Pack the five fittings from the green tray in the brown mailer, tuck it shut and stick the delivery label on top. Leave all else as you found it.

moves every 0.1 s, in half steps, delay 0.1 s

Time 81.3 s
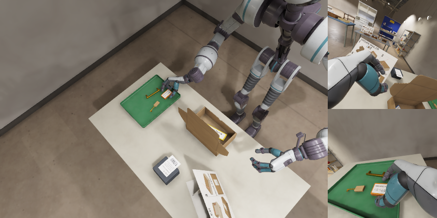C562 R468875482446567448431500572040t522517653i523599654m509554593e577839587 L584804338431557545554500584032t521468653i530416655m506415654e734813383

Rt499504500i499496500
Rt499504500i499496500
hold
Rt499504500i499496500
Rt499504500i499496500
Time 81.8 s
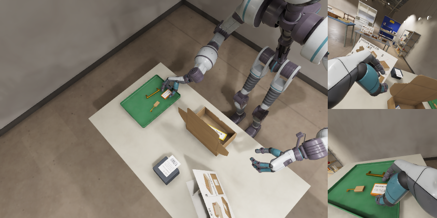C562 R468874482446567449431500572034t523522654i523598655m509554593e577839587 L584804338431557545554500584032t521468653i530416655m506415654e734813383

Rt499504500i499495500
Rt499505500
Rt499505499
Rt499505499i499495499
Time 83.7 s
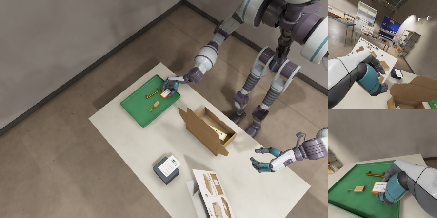C562 R468875482446567449431500572021t523532653i523592654m509555584e577839587 L584804338431557545554500584032t521468653i530416655m506415654e734813383

R502488496499498498500m500500496
R506472494
R518454481500496500500i501487498m500501498e489496502
R535440462502492499500e485498496
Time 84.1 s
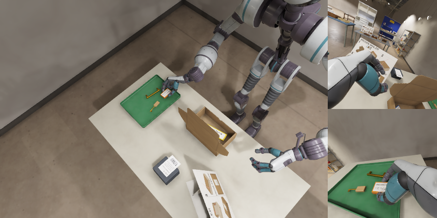C562 R468872481447567448431501572021t522532653i522592654m509555579e577839587 L584804338431557545554500584032t521468653i530416655m506415654e734813383

R551432442501488497500e486504486
R565432428501486497500e490512473
R576442419503484498500e493518461
R580448414503484498500e496522450
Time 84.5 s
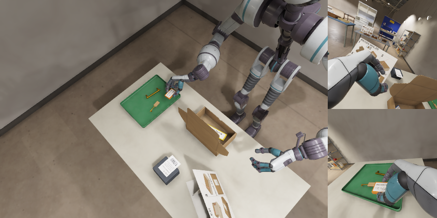C562 R479858470452568444425501566022t522532653i522592654m509555579e574839584 L584804338431557545554500584032t521468653i530416655m506415654e734813383

R583458412503484498500e499524441
R585466410503486498500e504528433
R584472409505486497500e505528427
R585478408505484497500e506526422
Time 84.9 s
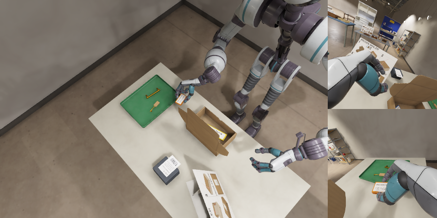C562 R496849451459570442419501558022t522532653i522592654m509555579e574845571 L584804338431557545554500584032t521468653i530416655m506415654e734813383

R586484405505484497500e511524418
R586490405504486495500e515524414
R584492402504486495500e514520409
R584500402507486496500e517516410
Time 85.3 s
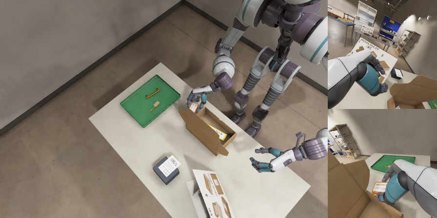C562 R515845430467573441413501549022t522532653i522592654m509555579e576850553 L584803338431557545554500584032t521468653i530416655m506415654e734813383

R580506399507486496500e519512409
R577514399507486496500e521508409
R568530400508486494500e521506416
R555544401508486494500e517502424
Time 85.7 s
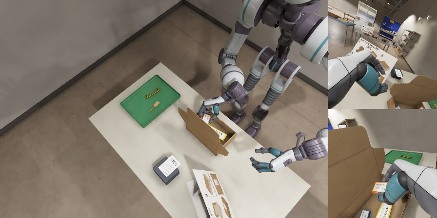C562 R533847409475577442409501541022t522532653i522592654m509555579e580853533 L584804338431557545554500584032t521468653i530416655m506415654e734813383

R536560421507488496500e512500449
R518572452e508500483
R506572479501496497500
R499564496e493500519
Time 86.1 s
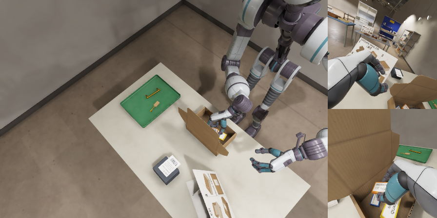C562 R542859392481581444406501534022t522532653i522592654m509555579e583853521 L584804338431557545554500584032t521468653i530416655m506415654e734813383

R499548503e476498518
R499532503e468496514
R498516501e476496507
hold
